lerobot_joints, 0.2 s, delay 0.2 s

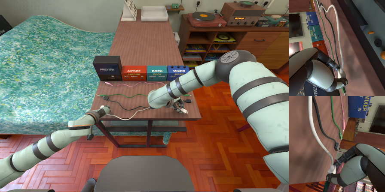R joints 93 26 -118 94 118 -126 153, 412 -208 35, -40 -62 -67, 84 -54 0, 8, tips 12 25 105, 13 53 105, 6 37 54. L joints 8 53 -38 128 12 -59 11, 421 230 26, 63 39 -67, -52 85 0, 9, tips 12 -24 104, 13 -53 105, 6 -38 54. Torso joints 282. Base. Head 0 49. Camera 115 1 570, 59 0 -81, 0 -100 0
{"right_j1.pos": 93.1, "right_j2.pos": 25.9, "right_j3.pos": -118.4, "right_j4.pos": 94.3, "right_j5.pos": 118.3, "right_j6.pos": -125.8, "right_j7.pos": 152.9, "right_grip.pos": 10, "right_thumb_x.pos": 12.3, "right_thumb_y.pos": 24.6, "right_thumb_z.pos": 104.6, "right_index_x.pos": 12.8, "right_index_y.pos": 53.0, "right_index_z.pos": 105.5, "right_middle_x.pos": 5.6, "right_middle_y.pos": 37.2, "right_middle_z.pos": 53.7, "left_j1.pos": 8.1, "left_j2.pos": 52.7, "left_j3.pos": -37.9, "left_j4.pos": 127.8, "left_j5.pos": 12.1, "left_j6.pos": -58.9, "left_j7.pos": 10.9, "left_grip.pos": 11, "left_thumb_x.pos": 12.5, "left_thumb_y.pos": -24.1, "left_thumb_z.pos": 104.2, "left_index_x.pos": 12.8, "left_index_y.pos": -53.0, "left_index_z.pos": 105.2, "left_middle_x.pos": 5.7, "left_middle_y.pos": -37.6, "left_middle_z.pos": 53.6, "t1.pos": 281.6, "forward.pos": 0.0, "left.pos": 0.0, "turn_left.pos": 0.0, "pan.pos": -0.1, "tilt.pos": 48.9}

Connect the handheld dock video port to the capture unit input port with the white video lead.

{"right_j1.pos": 92.9, "right_j2.pos": 29.4, "right_j3.pos": -116.0, "right_j4.pos": 105.9, "right_j5.pos": 101.3, "right_j6.pos": -127.8, "right_j7.pos": 145.2, "right_grip.pos": 0, "right_thumb_x.pos": 13.3, "right_thumb_y.pos": 32.1, "right_thumb_z.pos": 102.7, "right_index_x.pos": 13.8, "right_index_y.pos": 45.0, "right_index_z.pos": 103.6, "right_middle_x.pos": 5.6, "right_middle_y.pos": 37.6, "right_middle_z.pos": 52.8, "left_j1.pos": 14.4, "left_j2.pos": 57.0, "left_j3.pos": -39.5, "left_j4.pos": 128.8, "left_j5.pos": 20.3, "left_j6.pos": -56.1, "left_j7.pos": 6.6, "left_grip.pos": 0, "left_thumb_x.pos": 13.3, "left_thumb_y.pos": -32.2, "left_thumb_z.pos": 102.2, "left_index_x.pos": 13.8, "left_index_y.pos": -45.9, "left_index_z.pos": 103.1, "left_middle_x.pos": 5.6, "left_middle_y.pos": -38.1, "left_middle_z.pos": 53.0, "t1.pos": 283.4, "forward.pos": 0.1, "left.pos": 0.0, "turn_left.pos": 0.0, "pan.pos": -0.2, "tilt.pos": 48.9}
